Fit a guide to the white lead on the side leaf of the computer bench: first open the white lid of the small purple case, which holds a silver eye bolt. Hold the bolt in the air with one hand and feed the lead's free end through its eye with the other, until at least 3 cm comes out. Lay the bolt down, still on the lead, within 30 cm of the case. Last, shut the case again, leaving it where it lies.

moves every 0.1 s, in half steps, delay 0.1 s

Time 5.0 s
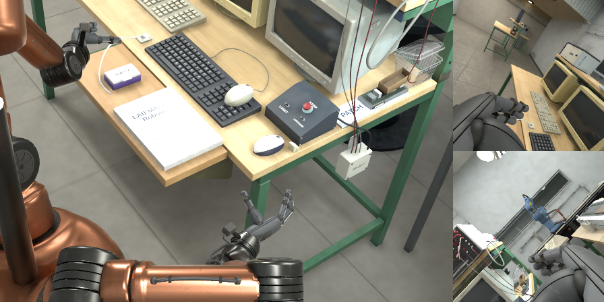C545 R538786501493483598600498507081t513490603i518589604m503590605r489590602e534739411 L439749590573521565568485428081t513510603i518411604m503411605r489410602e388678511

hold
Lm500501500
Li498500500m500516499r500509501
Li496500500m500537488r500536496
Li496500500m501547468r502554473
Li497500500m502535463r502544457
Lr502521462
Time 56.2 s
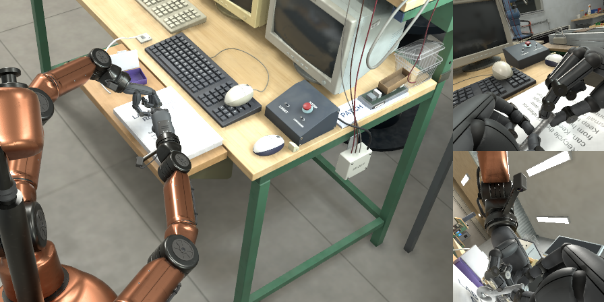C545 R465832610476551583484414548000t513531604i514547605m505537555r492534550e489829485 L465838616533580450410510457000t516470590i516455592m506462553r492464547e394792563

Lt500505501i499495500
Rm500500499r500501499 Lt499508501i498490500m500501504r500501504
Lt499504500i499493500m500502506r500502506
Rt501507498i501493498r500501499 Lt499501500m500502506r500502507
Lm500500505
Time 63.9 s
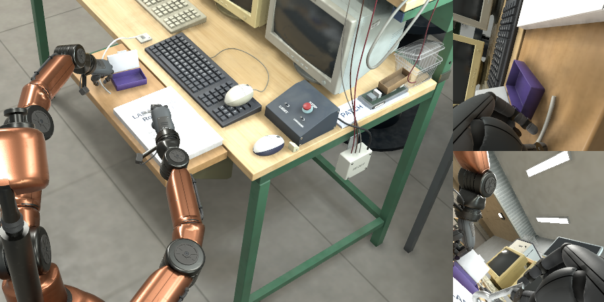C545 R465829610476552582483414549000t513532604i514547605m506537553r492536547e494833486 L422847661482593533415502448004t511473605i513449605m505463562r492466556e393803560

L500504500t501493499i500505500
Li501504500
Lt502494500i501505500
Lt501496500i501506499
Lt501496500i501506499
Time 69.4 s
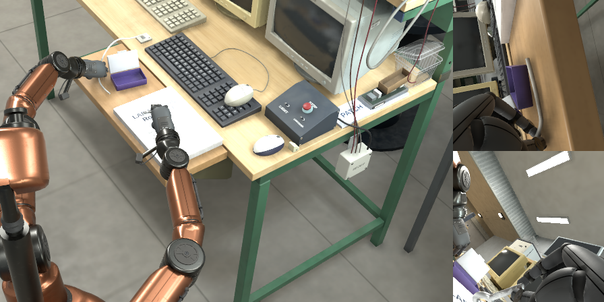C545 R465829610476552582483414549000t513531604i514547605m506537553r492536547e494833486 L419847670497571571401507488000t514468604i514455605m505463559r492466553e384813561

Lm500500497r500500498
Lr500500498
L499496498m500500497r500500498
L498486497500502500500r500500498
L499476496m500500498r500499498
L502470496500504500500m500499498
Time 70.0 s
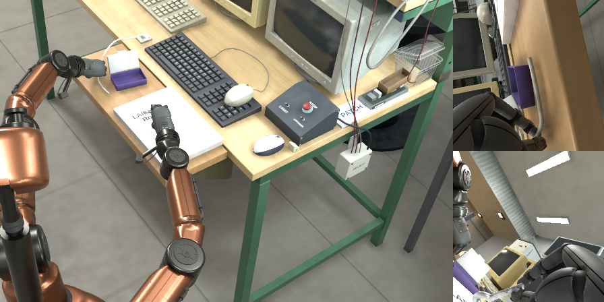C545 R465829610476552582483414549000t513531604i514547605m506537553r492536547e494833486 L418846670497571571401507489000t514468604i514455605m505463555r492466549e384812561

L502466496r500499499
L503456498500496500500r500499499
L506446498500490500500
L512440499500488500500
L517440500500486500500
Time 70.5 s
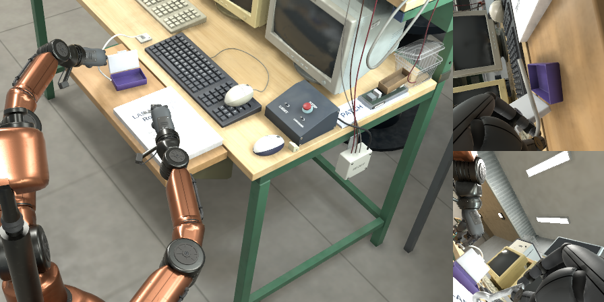C545 R465829610476552582483414549000t513531604i514547605m506537553r492536547e494833486 L420834669495571571401507486000t513467603i514455605m505462553r492464547e385807560

Rt502507498 L528444497500490500500
L544450492501494502500
L556460491
L563470491
L563480491500502500500
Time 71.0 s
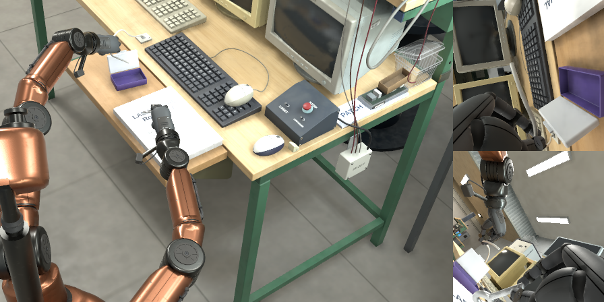C545 R465829610476552582483414549000t513531604i514547605m506537553r492536547e494833486 L431821668490570570402507479000t513467603i514455605m505462553r492464547e392798559

L563488488500506500500
L562498487500508500500
L562502487500508497500
L562504489502508499500
L557504490500508500500
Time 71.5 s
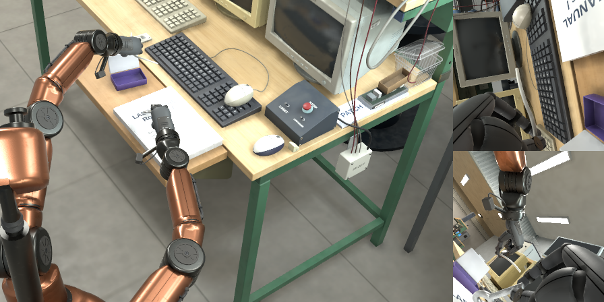C545 R465829610476552582483414549000t514531604i514547605m506537553r492536547e494833486 L448819664494570571401508485000t513467603i514456605m505462553r492464547e400797559

L534502492
L510498497500502500500
L500496497
hold
Rt500504499i501495498
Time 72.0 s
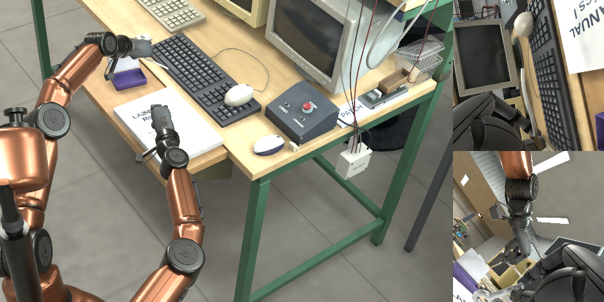C545 R465829610476552582483414549000t514531604i514547605m506537553r492536547e494833486 L454820663496570571401507488000t513467603i514456605m505462553r492464547e404798559

Rt499502500i500497499m500500501r500499501 L500502497
Rm500500502r500499502 L506524491
Rt500503499m500500503r500499503 L508544484
L505548484
L504546485
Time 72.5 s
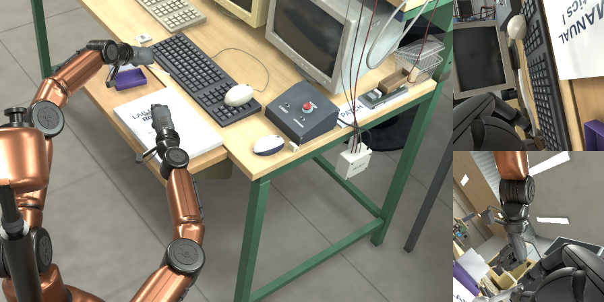C545 R465829610476552582483414549000t513530604i513548605m506537556r492535549e494833486 L455827661496570571401507488000t513467603i514456605m505462553r492464547e401796558

L501544487
L499542488
L498534491
Ri501496499 L498526494
Rt501504499 L499520496
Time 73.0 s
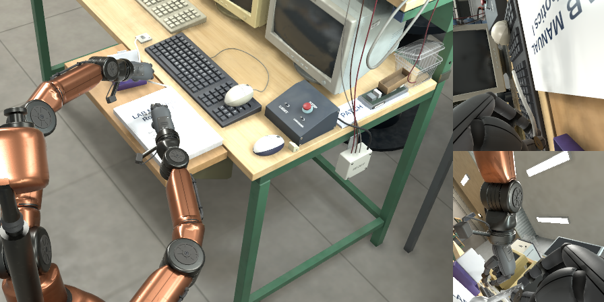C545 R465829610476552582483414549000t513530604i513548605m506537556r492535550e494833486 L455838659496570571401507488000t513467603i514455605m505462553r492464547e396796558

L499518496
Ri500495498 L499510496
hold
Rt501505499m500500499r500500499
hold
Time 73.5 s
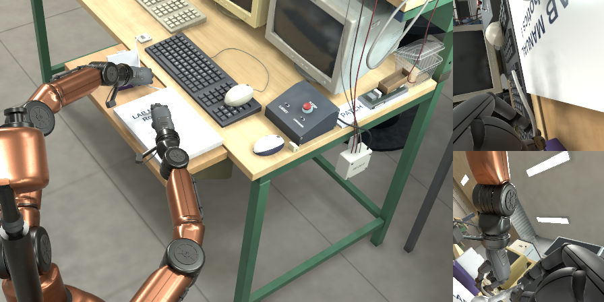C545 R465829610476552582483414549000t513530604i514547605m506537556r492535550e494833486 L455841658497570571401507488000t513467603i514455605m505462553r492464547e395797558

hold
Rt501506498i501495498 L502506499
Rm500500499 L502512499
Ri501494498 L499510498t500496499i500505498m500500501r500500501
Lt499503500i499497499m500500504r500501504
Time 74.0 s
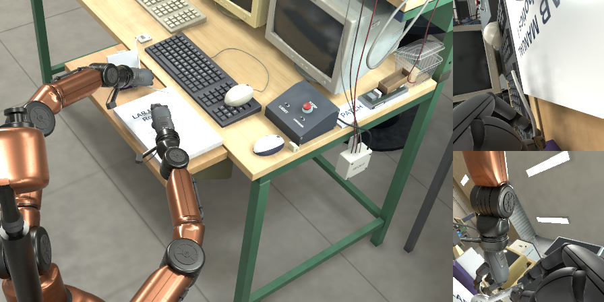C545 R465829610476552582483414549000t513531604i514547605m506538555r492535549e494833486 L455843658497570571401507488000t513467603i514455605m505462553r492464547e395797559

L500498497t500507501i499493500m500501505
Lt500507501i499493500m500501507r500502506
Lt500506501i499493501r500501505
Lt500502500m500501503
Lm500500502
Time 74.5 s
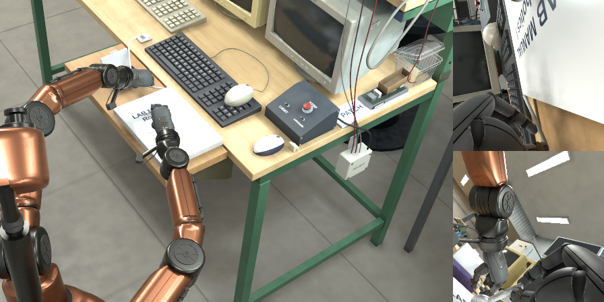C545 R465829610476552582483414549000t513531604i514547605m506537555r492535549e494833486 L455843658497571571401507488007t513475605i513447605m505463561r492466555e395797559

Li500501500
hold
hold
hold
L502488496
L504480492500498500500
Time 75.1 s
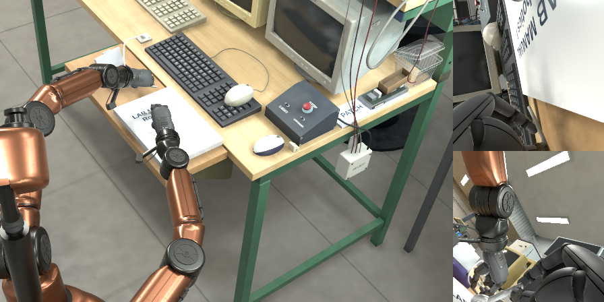C545 R465829610476552582483414549000t513531604i514547605m506537555r492535549e494833486 L455843658497571571401507488007t513475604i513447605m505463562r492466555e395797559

L506480488498494494500
L508486487496488488500
L511492487493480483500
L512496486490476480500
L512498486492476479500
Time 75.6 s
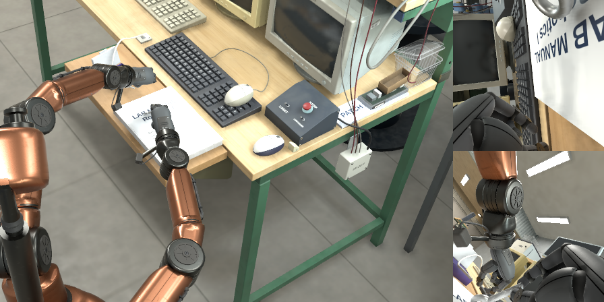C545 R465829610476552582483414549000t513531604i514547605m506537555r492535549e494833486 L457839655496574567404516476007t513475604i513447605m505463562r492466555e396791556

L511498487492474479500
L509498486491474477500
L511498485491474477500
L509500486492476479500
L509498488493478480500
